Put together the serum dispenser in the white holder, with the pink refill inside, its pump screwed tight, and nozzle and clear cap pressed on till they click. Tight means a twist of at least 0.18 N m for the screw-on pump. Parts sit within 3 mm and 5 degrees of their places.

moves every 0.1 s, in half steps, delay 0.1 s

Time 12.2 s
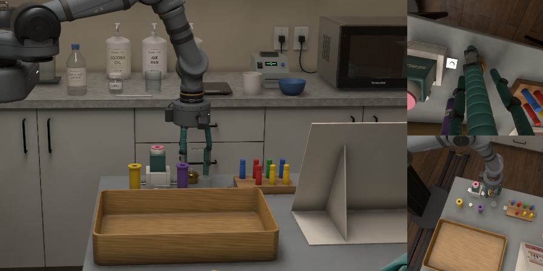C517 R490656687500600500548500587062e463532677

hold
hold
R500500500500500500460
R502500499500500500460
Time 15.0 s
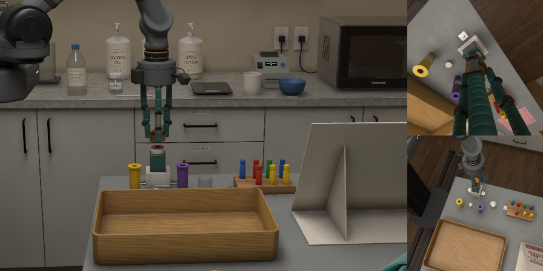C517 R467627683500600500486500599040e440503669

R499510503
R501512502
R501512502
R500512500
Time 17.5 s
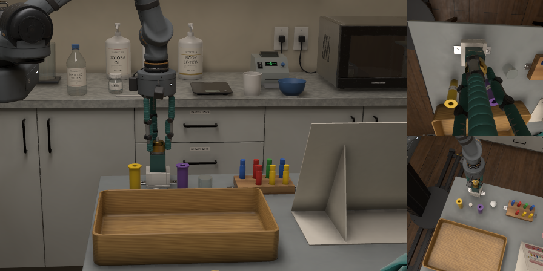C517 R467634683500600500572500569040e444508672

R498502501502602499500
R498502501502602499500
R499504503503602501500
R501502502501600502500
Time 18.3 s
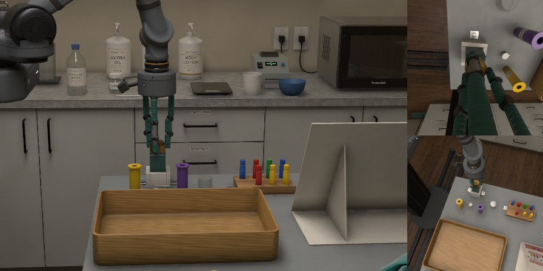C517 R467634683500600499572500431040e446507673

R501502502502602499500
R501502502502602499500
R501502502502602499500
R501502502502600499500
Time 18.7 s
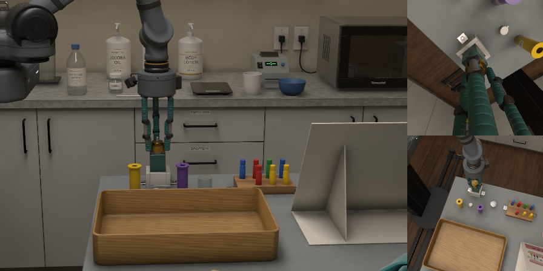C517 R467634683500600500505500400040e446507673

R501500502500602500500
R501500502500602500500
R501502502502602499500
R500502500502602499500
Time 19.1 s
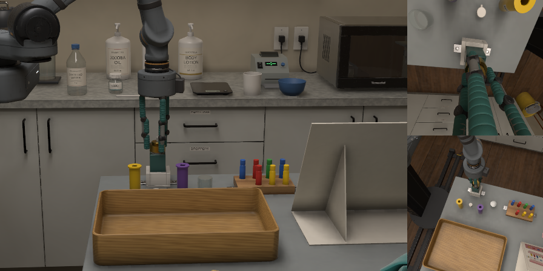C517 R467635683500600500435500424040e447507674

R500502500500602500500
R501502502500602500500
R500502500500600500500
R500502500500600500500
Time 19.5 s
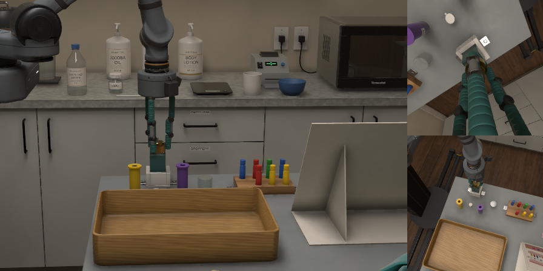C517 R467635683500600500400500491040e448506675

R498502501500602500500
R498504501500602500500
R498502501500602500500
R498502501501602502500
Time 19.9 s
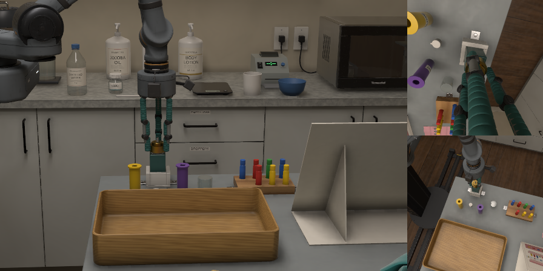C517 R467635683500600500421500561040e449506675

R498502501501584502500
R498502501500542500500
hold
hold
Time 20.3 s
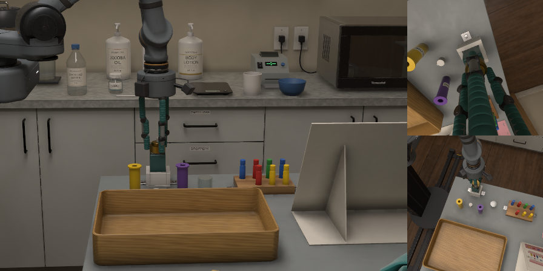C517 R467635683501600500458500591040e450505676

R500500500500500500510
hold
hold
hold
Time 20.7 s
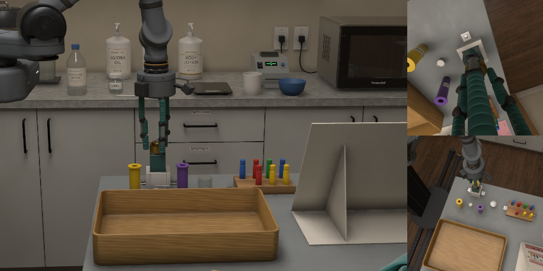C517 R467635683501600500459500591050e450505677

R500500500500494500500
R500500500498456501500
R500502500498412501500
R500502500500392500500
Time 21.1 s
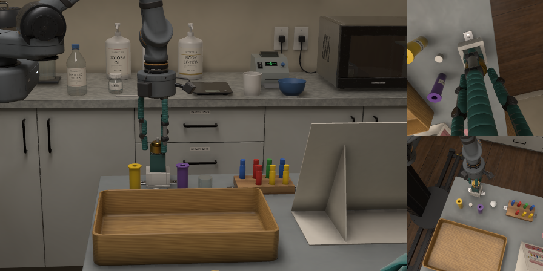C517 R467635683500600500439500579050e450505677

R500500500500388500500
R500500500500386500500
R501500502500384500500
R500500500500386500500
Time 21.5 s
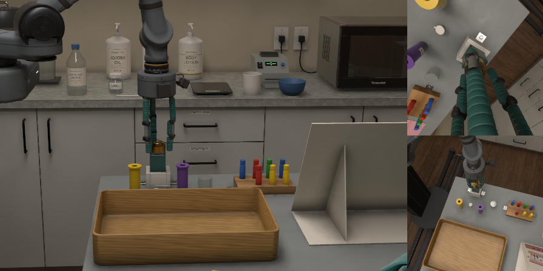C517 R467635683500600500400500507050e450506676

R500500500500388500500
R500500500500386500500
R500500500500386500500
R500500500500386500500
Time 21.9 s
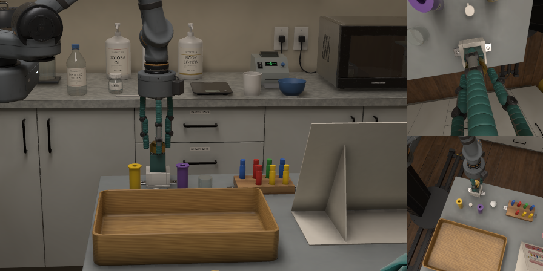C517 R467635683500600500429500430050e449506675

R500500500500384500500
R500500500500386500500
R500500500500386500500
R500500500500388500500
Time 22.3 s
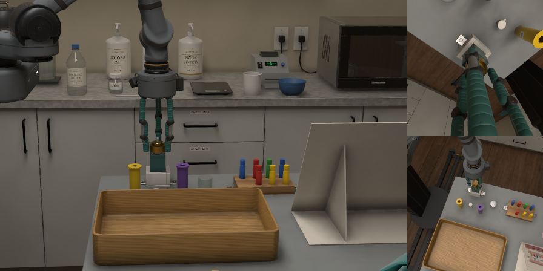C517 R467635684500600500507500400050e448507674

R500500500500386500500
R500498500500388500500
R500498500499392498500
R500500500499430498500
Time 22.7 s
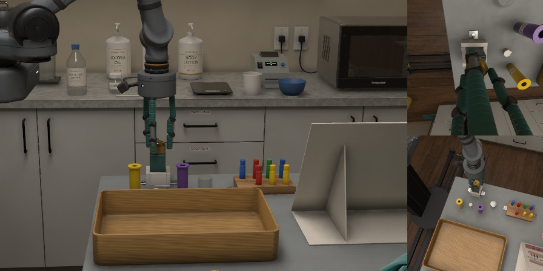C517 R467635684500600500579500439050e447507674

R500500500500472500500
hold
hold
R500500500500502500460
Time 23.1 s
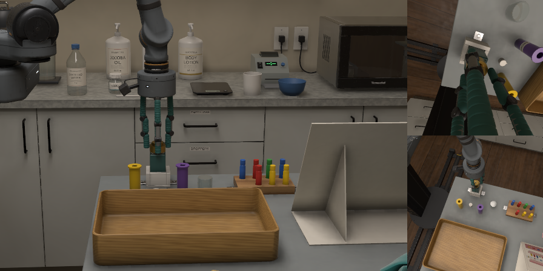C517 R467635684500600500591500458050e447507673

R500500500500502500460
R500500500498500501460
R500500500498500501460
R500502500500500500460
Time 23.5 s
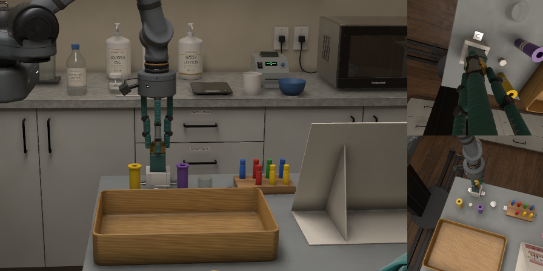C517 R467635683500600500590500457041e447507674

R500502500500500500490
R500502500500500500490
R500502500500500500490
hold
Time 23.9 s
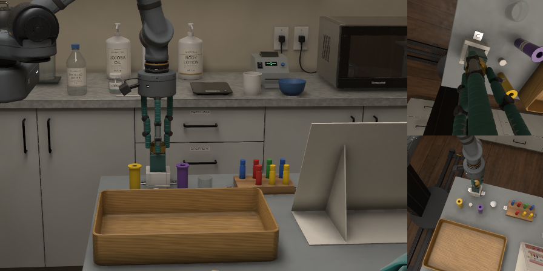C517 R467635683500600500590500457040e447507674

R500504500
hold
R500502500
R500502500500504500500
R498502501500538500500
R498504501500580500500
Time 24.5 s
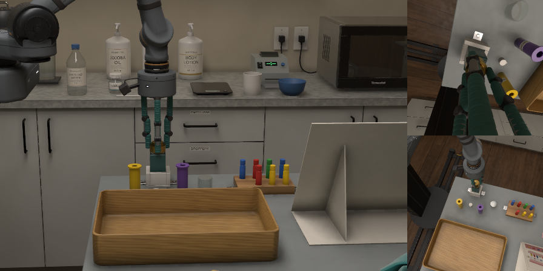C517 R467635683500600500588500453040e447507674

R500504500501600502500
R500502500501602502500
R498502501500602500500
R498502501500604500500
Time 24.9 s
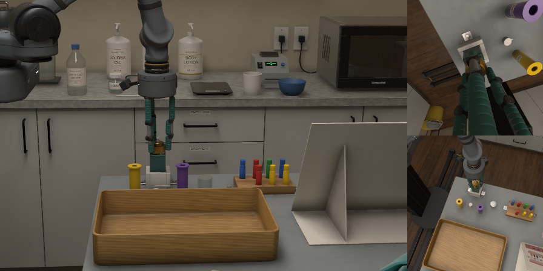C517 R467635683500600500536500407040e448507674

R498502501501604502500
R498502501501602502500
R498504501501602502500
R498502501501602502500
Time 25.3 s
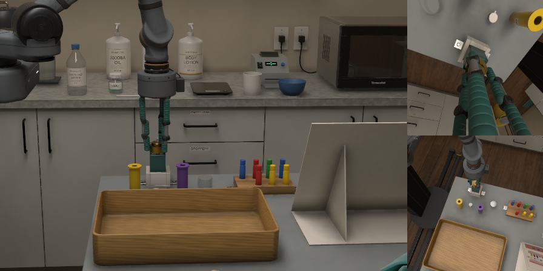C517 R467635683500600500460500408040e449506675

R498502501502604499500
R498502501502604499500
R499504503503602501500
R499502503501604502500
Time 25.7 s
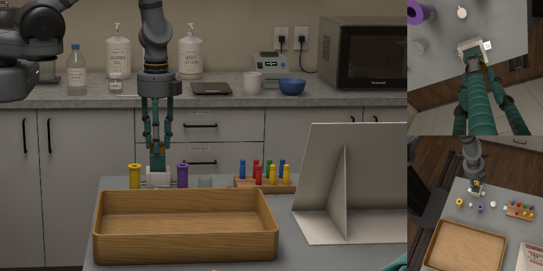C517 R467635683501600500407500462040e450505676

R499502503503602501500
R499502503502604499500
R499502503502602499500
R501502502503602501500
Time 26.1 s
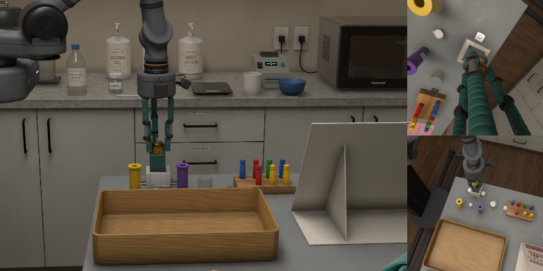C517 R467635683500600499407501537040e451505678

R501502502503596501500
R499502503500562500500
R499502503500522500500
hold
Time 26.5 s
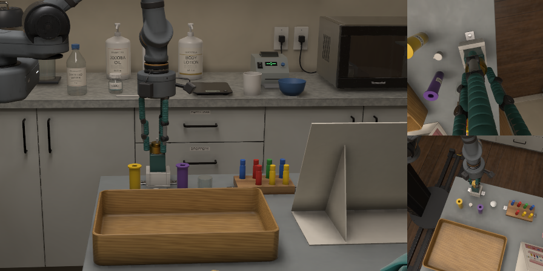C517 R467635683500600499441501581040e453505679

hold
R500500500500500500510
hold
hold
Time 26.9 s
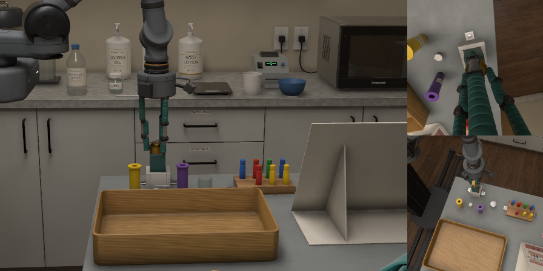C517 R467635683500600499442501581043e453505679

hold
R500500500500492500500
R500500500500460500500
R501502502500428500500
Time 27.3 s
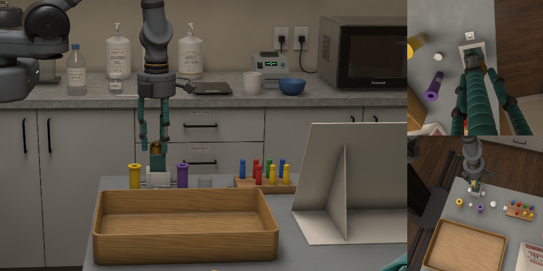C517 R467635683500600499437500577050e453505679

R501502502500410500500
R500500500500398500500e490506490
R500500500500394500500
R499500498500394500500
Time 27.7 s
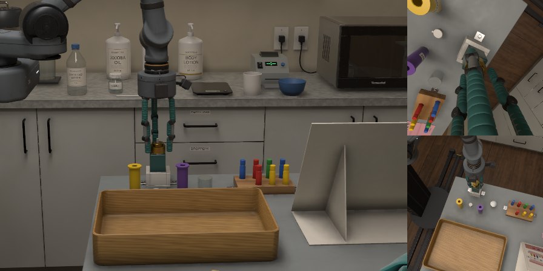C517 R467635684500600499402500519050e452505678

R500500500501394502500
R501500502501394502500
R500500500500392500500
R499500498500392500500
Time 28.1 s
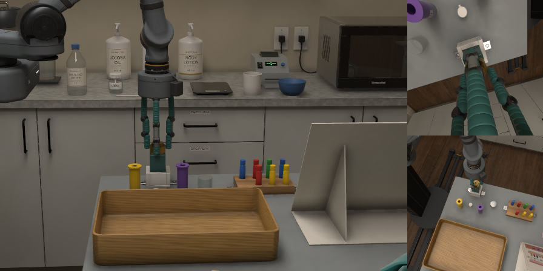C517 R467635684500600500418500443050e451506677

R500500500500394500500
R501500502500394500500
R500500500500392500500
R499500498500392500500
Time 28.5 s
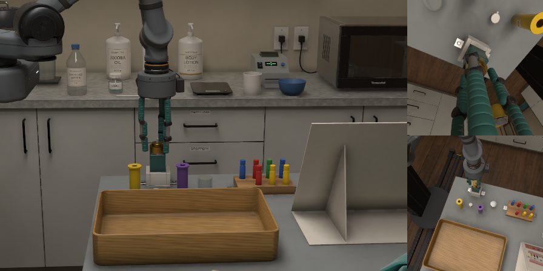C517 R467635684500600500485500401050e450506676

R500500500500394500500
R500500500500392500500
R500500500500392500500
R500500500500392500500
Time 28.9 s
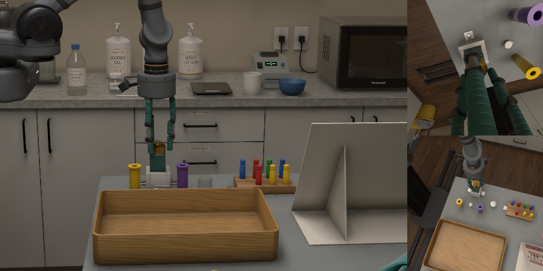C517 R467635683500600500560500420050e449506675

R502498499500420500500
R500498500500464500500
R500500500
hold
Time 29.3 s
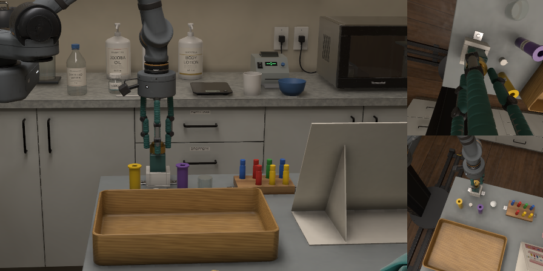C517 R467635683500600501590500456050e448506674

R500500500500500500460
R500500500500500500460
R500500500500500500460
R500500500500500500460
R501500502500500500460
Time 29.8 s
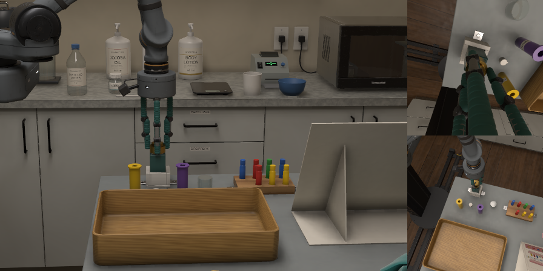C517 R467635683500600500590500456042e448507674

R501500502500500500460
R500500500500500500460
hold
R500502500
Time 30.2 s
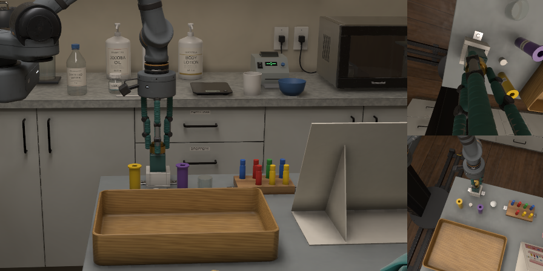C517 R467635683500600500590500456040e448507675

hold
R501504502
hold
hold
R501502502500526500500
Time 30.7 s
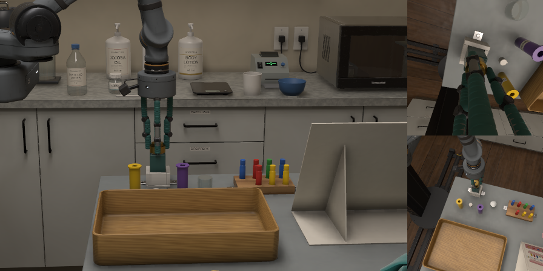C517 R467635683500600500590500456040e449507675

R501502502500568500500
R500504500500594500500
R500502500500602500500
R500502500500602500500
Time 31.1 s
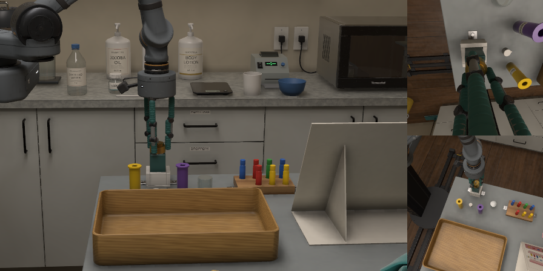C517 R467635683500600500564500423040e449506675

R501502502500602500500
R498504501500600500500
R498502501502600499500
R500502500503602501500
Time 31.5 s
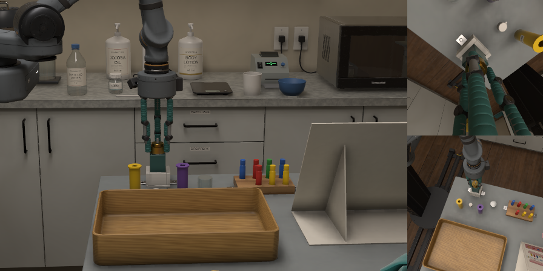C517 R467635683500600499494500400040e450506676

R500504500501602502500
R498504501501602502500
R498502501500602500500
R498502501500600500500
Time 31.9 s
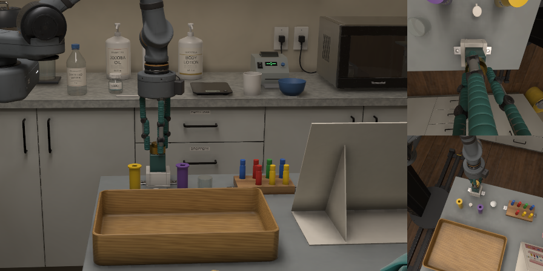C517 R467635683500600500426500432040e451506677

R498502501503600501500
R498502501503598501500
R498502501500578500500
R499502503500552500500
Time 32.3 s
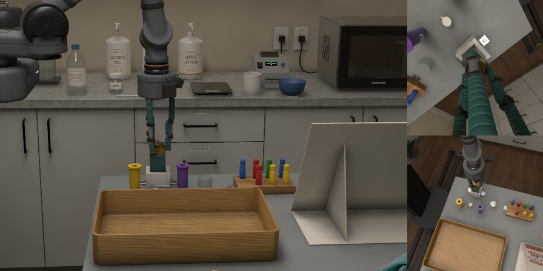C517 R467636683500600500400500500040e453505678

R498502501500534500500
R498502501501524502500
R498502501501522502500
R498502501500520500500
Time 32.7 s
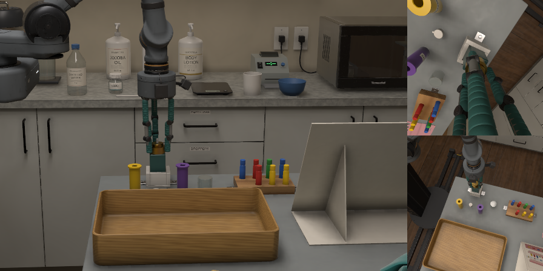C517 R467636683500600500405500530040e453505679

R498502501502520499500
R498502501502520499500
R498502501500522500500
R499504503501520502500
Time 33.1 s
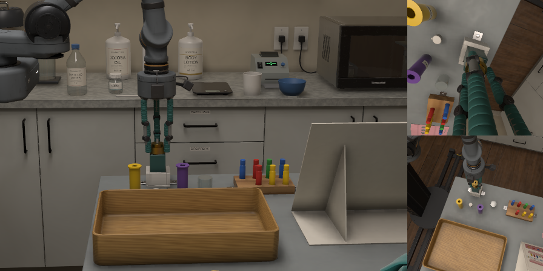C517 R467636683501600500410501544040e454505679

R498502501501516502500
R500500500500496500500
R498500501499492498500
hold
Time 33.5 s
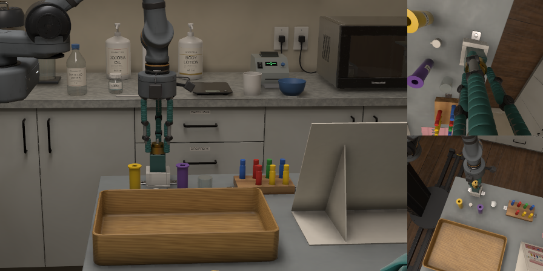C517 R468636683500600500414500551040e454505679

hold
hold
R500500500500500500511
hold
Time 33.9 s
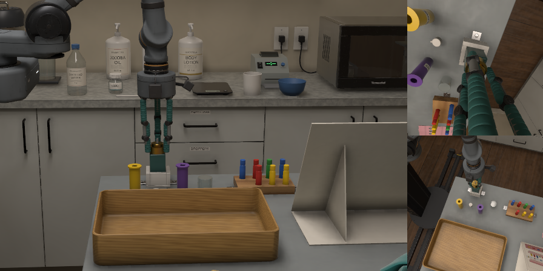C517 R467636683501600499413501549040e454505680

hold
hold
R502494499500498500500
R502474499501492502500
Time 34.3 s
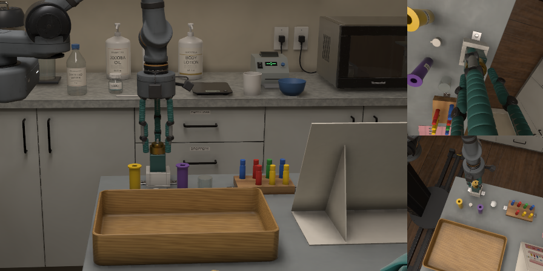C517 R467636683501600499413501549051e454505680

R501452497501486502500
R501432486500480500500
R500428468500476500500
R500458440501474502500
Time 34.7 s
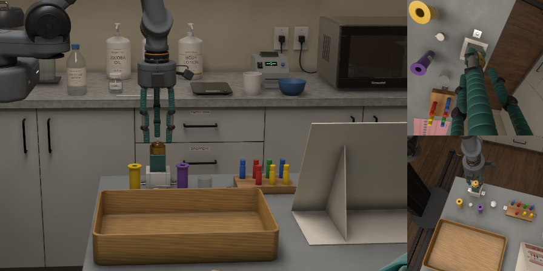C517 R468626682500600500409500541051e447498676

R500498419499472503500
R501534417499472503500
R501558428500472500500
R500574452500472500500
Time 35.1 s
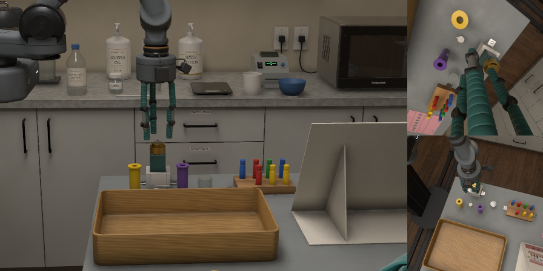C517 R468624667499600500402499521051e445496664

R500578472499474498500
R500568488499480498500
R500550496499484498500
R500522500
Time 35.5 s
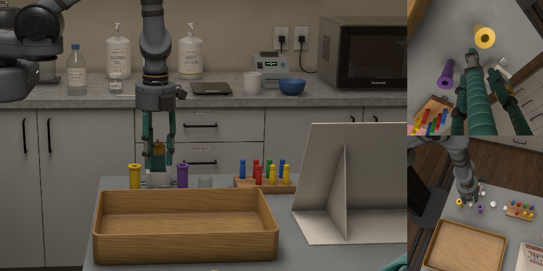C517 R468640660499600500400499503051e456508659

hold
R498498501500500500500
R500500500
hold
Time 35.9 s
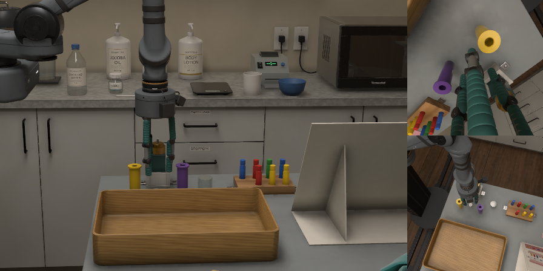C517 R468642660500600500400500499051e458511659

hold
R500504500500500500479
R499520498500502500500
R499540498500504500500
